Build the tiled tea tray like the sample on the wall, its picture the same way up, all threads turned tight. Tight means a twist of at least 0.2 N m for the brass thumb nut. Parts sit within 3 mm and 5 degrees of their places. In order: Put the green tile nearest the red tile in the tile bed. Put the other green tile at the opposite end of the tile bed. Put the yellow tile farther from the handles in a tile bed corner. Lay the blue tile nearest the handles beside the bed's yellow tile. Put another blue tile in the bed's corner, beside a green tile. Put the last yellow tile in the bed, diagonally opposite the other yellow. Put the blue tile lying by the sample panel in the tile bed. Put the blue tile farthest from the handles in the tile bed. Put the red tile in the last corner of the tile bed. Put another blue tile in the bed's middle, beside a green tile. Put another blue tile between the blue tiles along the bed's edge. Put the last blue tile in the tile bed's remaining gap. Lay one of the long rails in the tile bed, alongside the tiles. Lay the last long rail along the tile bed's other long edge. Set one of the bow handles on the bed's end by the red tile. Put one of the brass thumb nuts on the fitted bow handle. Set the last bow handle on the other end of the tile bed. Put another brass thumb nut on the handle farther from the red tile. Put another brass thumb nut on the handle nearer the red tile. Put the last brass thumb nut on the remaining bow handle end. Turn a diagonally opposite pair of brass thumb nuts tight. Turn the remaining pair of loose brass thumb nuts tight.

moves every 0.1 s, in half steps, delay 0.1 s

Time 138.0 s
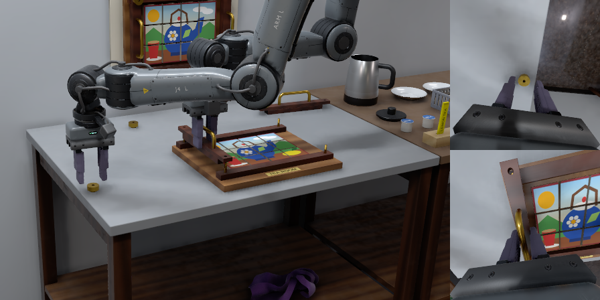C521 R497659663500600500587500549024e574603708 L436667625500600500409500458041e524602605

R502506499
R502508499
R500510500
R500510500
R500510500
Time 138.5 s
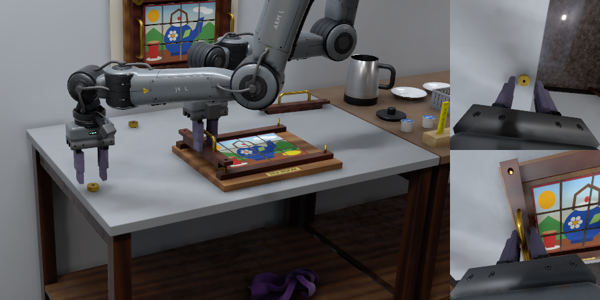C521 R497662662500600500587500549024e574603708 L436667625500600500409500458041e524602605

R500510500
R500510500
R498510501
R498510501
R500508500
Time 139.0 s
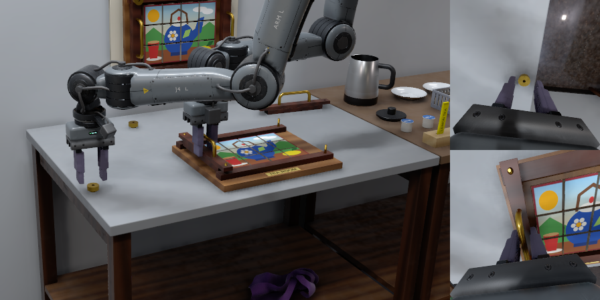C521 R497664662500600500587500549024e573603709 L437667625500600500409500458041e524602605

hold
hold
hold
R498502501 L501512502
R497504499 L501522502
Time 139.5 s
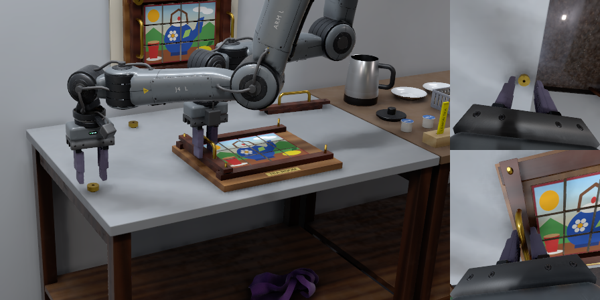C521 R497665662500600500587500549024e573603709 L436668625500600500409500458041e524602605

R500504500 L500526500
R500502500 L500524500
R500502500501500502500 L500516500
hold
hold
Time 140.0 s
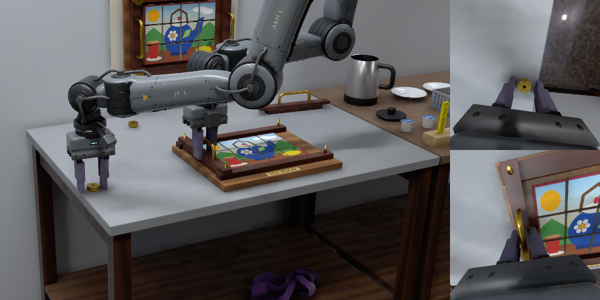C521 R497666662500600499587500549024e573603709 L437673626500600500409500458041e523601605

R500502500500500500514 L500500500500500500460
hold
hold
hold
hold
hold
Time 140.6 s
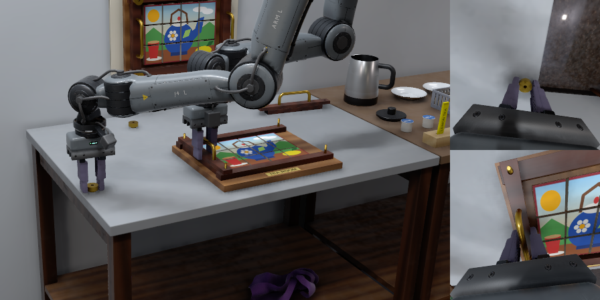C521 R497666662500600499587500549024e573603709 L436673626500600500409500458026e523601605

hold
hold
hold
hold
R500496500 L500496500
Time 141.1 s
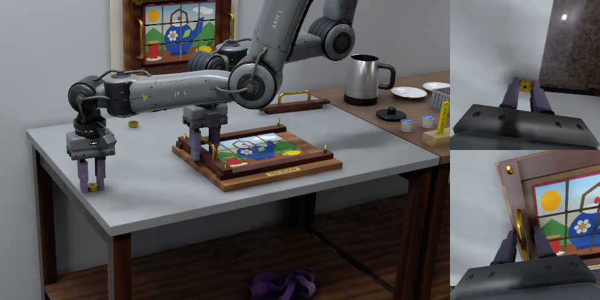C521 R497667662500600500587500549038e573603710 L436673626500600500409500458026e523601605

R500484500 L500476500
R500468500 L500452500
R500448500 L500424500
R500438500 L500408500
R500446500 L499418498
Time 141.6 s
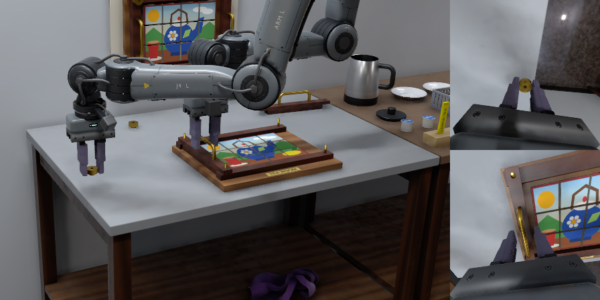C521 R497658662500600499587501549038e575603708 L437660626500600500409500458026e524602605

R500460500 L499442498
R500478500 L500470500
hold
hold
hold
B501500496
